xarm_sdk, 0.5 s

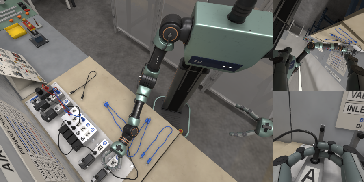R 660 -411 906, 94 -33 -5, -32 -93 18, 5, tips 0 -16 129, 12 6 131, -12 6 133. L 301 188 1061, -23 -91 -34, 93 -10 -36, 126, tips 0 75 145, 12 -74 147, -12 -74 147. Base. Camera 673 -263 1780, -50 -10 -86, -23 97 2
right.set_servo_cartesian([660.5, -410.7, 905.6, 105.0, -79.1, 55.7])
right.set_gripper_position(32)
right.move_thumb(0.0, -16.1, 129.2)
right.move_index(11.5, 5.5, 131.2)
right.move_middle(-11.5, 6.1, 133.0)
left.set_servo_cartesian([300.6, 188.4, 1061.1, -133.6, 60.0, 126.2])
left.set_gripper_position(850)
left.move_thumb(0.0, 75.1, 145.5)
left.move_index(11.5, -74.1, 146.5)
left.move_middle(-11.5, -74.1, 146.5)
base.move(0.0, 0.0, 0.0)

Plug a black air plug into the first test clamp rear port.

right.set_servo_cartesian([662.6, -410.8, 902.6, 106.3, -79.0, 54.4])
right.set_gripper_position(0)
right.move_thumb(0.0, 3.8, 116.3)
right.move_index(11.5, -11.5, 120.2)
right.move_middle(-11.5, -13.9, 119.0)
left.set_servo_cartesian([301.5, 188.3, 1061.0, -133.6, 59.9, 126.3])
base.move(0.1, 0.0, 0.0)
